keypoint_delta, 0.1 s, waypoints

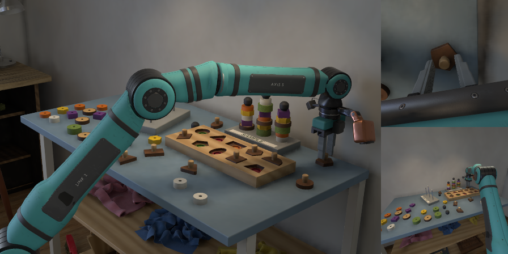R 426 656 1568, 0 100 1, 73 0 68, 36. Camera 1512, 0 34 94, 100 -1 0

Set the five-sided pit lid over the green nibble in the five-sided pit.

R499508501502500498502500498
